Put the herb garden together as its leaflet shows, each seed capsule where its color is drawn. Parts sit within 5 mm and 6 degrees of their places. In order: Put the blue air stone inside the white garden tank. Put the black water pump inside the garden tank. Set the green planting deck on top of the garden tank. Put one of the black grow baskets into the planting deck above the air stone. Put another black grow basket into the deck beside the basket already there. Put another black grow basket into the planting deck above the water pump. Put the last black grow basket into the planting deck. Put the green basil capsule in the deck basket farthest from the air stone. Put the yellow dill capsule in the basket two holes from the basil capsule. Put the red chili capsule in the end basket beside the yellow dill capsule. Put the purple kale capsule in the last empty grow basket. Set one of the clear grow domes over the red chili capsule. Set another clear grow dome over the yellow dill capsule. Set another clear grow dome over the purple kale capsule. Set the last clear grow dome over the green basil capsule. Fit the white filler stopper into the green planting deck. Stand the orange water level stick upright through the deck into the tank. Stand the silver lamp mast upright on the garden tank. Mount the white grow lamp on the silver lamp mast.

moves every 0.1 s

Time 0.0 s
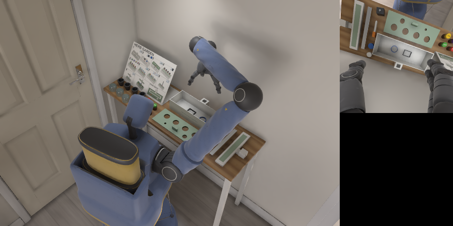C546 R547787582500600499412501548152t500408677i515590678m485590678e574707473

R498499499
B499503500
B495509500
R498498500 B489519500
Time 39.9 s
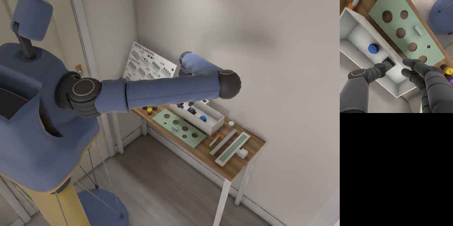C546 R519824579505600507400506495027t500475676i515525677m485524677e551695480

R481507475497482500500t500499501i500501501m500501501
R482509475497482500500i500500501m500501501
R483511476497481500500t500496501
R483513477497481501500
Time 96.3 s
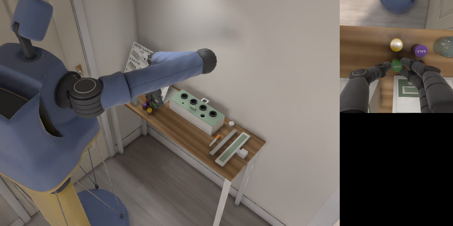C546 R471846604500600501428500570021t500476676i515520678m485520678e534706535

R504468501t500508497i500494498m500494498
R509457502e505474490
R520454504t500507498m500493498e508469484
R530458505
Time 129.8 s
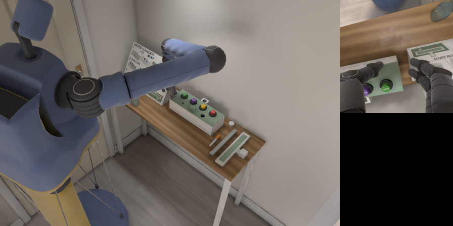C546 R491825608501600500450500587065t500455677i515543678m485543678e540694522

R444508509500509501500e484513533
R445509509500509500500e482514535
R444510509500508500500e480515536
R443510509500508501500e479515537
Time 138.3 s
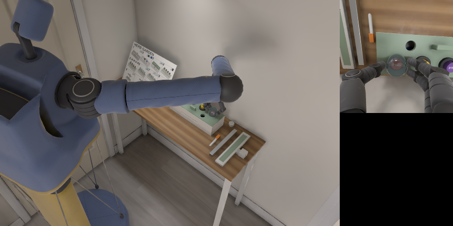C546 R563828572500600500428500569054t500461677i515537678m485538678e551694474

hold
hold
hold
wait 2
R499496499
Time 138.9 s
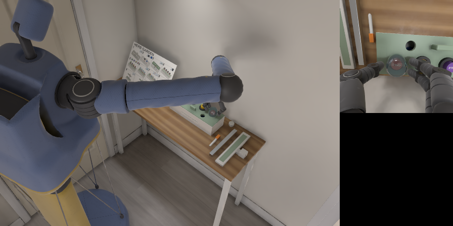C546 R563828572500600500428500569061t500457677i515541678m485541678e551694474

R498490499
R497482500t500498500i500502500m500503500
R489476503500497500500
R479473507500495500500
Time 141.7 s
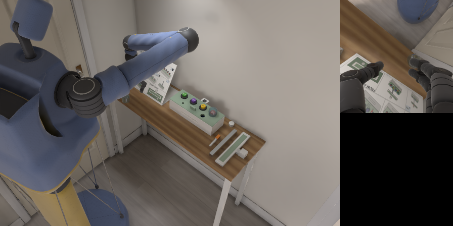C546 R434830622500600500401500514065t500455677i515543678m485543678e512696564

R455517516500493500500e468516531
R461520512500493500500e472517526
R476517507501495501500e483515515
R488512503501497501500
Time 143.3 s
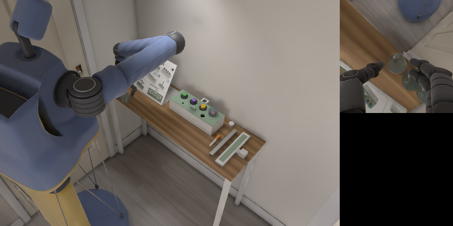C546 R419847627500600500400500503063t500457677i515542678m485542678e499708576

R499514500t500505500
R499507500t500505500i500495500m500495500
Rt500505500i500495500m500495500
Rt500506500i500495500
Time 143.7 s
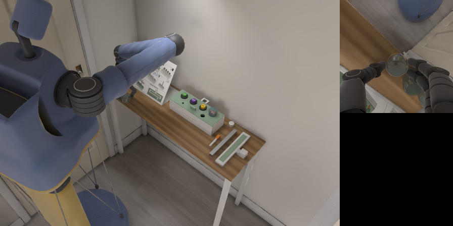C546 R419850628500600500400500503052t500462677i515537678m485537678e498711576

Rt500506500i500499500m500495500
R499499499t500501499m500500501
Rt500504499i500497500m500498500
R499498499t500506498i500493499m500495499
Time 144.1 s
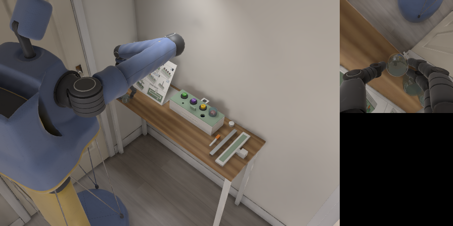C546 R419850627500600500400500503050t500464677i515537678m485536678e499711576

R499492499t500508498i500492498m500493498
R503485497500501500500e505489497
R515479491t500508498e514483490
R529477484500502500500
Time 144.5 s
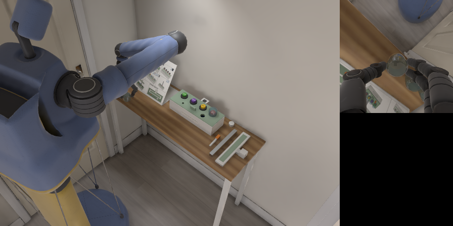C546 R423844625500600500400500504048t500465676i515535678m485535678e501707574

R540477480500503500500
R546478478
R548480478499502500500e537483462
R548481479499503500500e534481462
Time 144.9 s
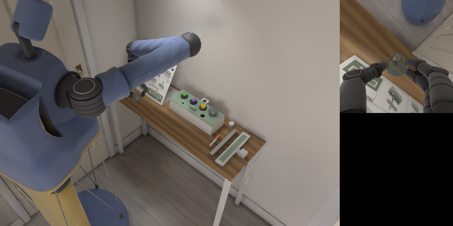C546 R445835615500600500400500508048t500465676i515535678m485535678e520697555

R549482480
R550482480500502499500
R550485480500502499500
R551482482500502499500e527487456
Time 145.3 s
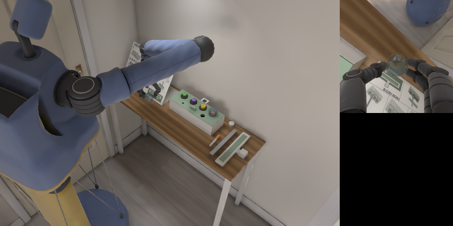C546 R464829607500600501401500511048t500465676i515535678m485535678e530693540

R551484483499502500500e523487458
R552484484499503500500e523489455
R552484484e520491457
R552485484500502499500e518492458
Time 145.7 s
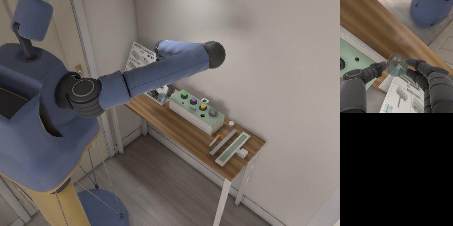C546 R486823600500600500401500514048t500465676i515535678m485535678e540688521

R553485486500502499500e516493459
R553487486500503499500e514496461
R554488486e512496462
R553488487500502499500e510495465
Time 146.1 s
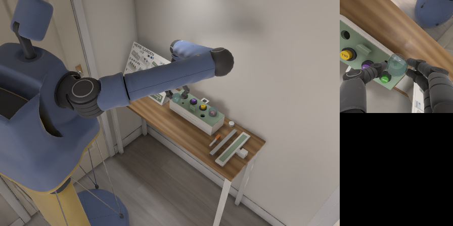C546 R509818593500600500401500517048t500465676i515535678m485535678e545685504

R553489488500502499500
R554489489500503499500
R554492489499503500500
R553495490e504500481
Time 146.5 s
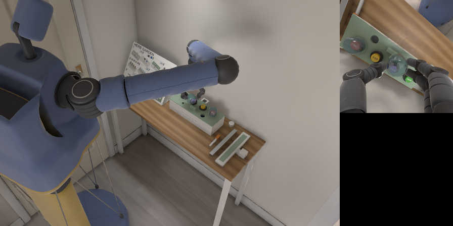C546 R532815589499600500402499521048t500465676i515535678m485535678e548685491

R549500492500502499500e502500488
R544504494500503498500
R528507496
R514507498500501499500
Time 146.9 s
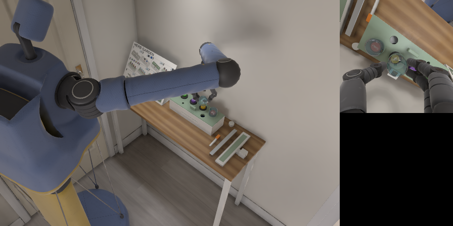C546 R548817586500600500403500523048t500465676i515535678m485535678e549685487

R503505499
R499501500
R498500500
hold
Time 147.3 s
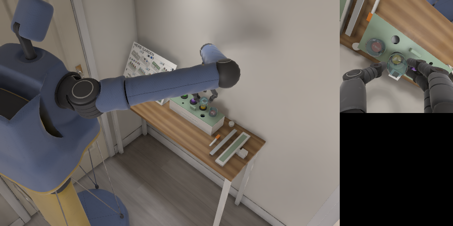C546 R549819586500600500403500524048t500465676i515535678m485535678e549686487

hold
hold
R498504499
R498511498501501500500
R499517498
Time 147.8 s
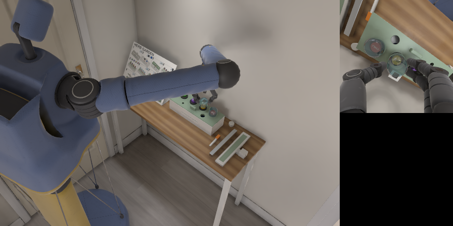C546 R549821586500600500403500524048t500465676i515535678m485535678e549688487

R499518499
R499514500
R499509500500500500500
R499503500
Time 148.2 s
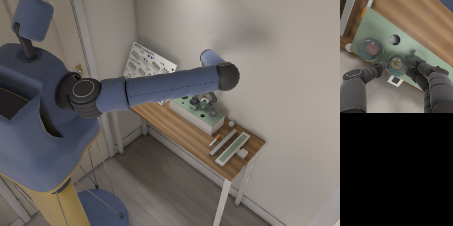C546 R549828586500600500403500525048t500465676i515535678m485535678e549691488

hold
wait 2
R499499499t500504500i500497500m500497500
Rt500499500i500500501m500499500
Rt500498500i500502500m500502500
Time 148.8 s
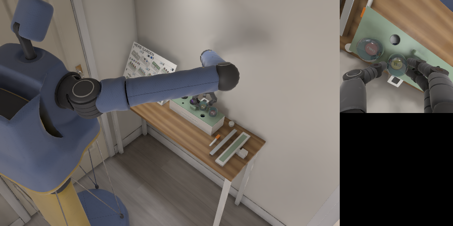C546 R549828586500600501403500525048t500464677i515535678m485535678e549691488

Rt500497500i500503500m500503500
Rt500497500i500504500m500504500
Rt500495500i500505500m500505500
Ri500503500
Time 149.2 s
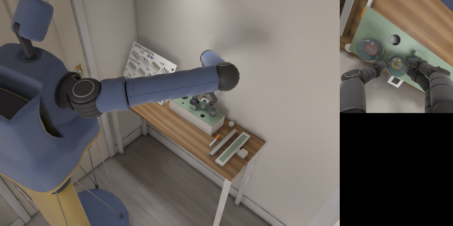C546 R549828586500600501403500525058t500460676i515540678m485539678e549691488

Ri500502500
hold
Rt500499500
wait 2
R498494499i500501500
R498486499e500494499
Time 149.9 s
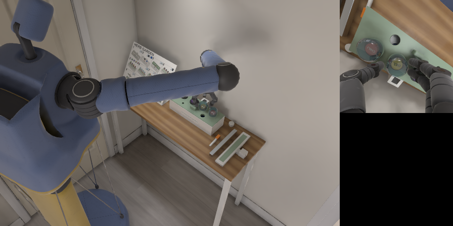C546 R549828586500600501403500525061t500457676i515541678m485541678e549691488

R494478501500499500500t500498500i500503500m500503500e499490501
R486473505500498500500e498488504
R472476510500497500500
R458481516500496500500
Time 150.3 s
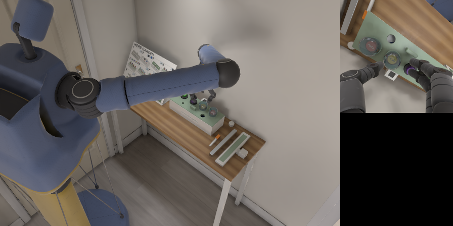C546 R544819588500600501402500522065t500456676i515543678m485543678e549686488

R449490518499495500500
R446495520499495500500e493497531
R446497520500496500500e491498534
R446498520500496500500e491499533
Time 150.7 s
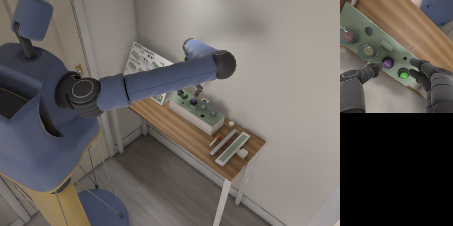C546 R523816597501600500401500516065t500456676i515543678m485543678e546684500

R446500519500496501500e490503534
R446501520500496501500e488501536
R446502520500496500500e487504537
R446503520500496500500e485503538
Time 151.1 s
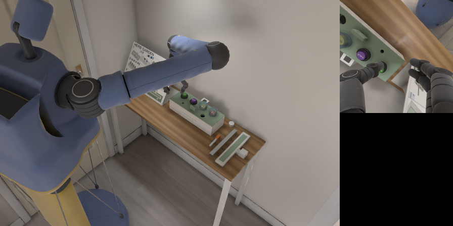C546 R501817605501600500400500510065t500456676i515543678m485543678e541684516

R446503520500496501500e483504539
R446503520500496501500e483506537
R446504519500496500500e480508540
R447506518500496500500e478508540
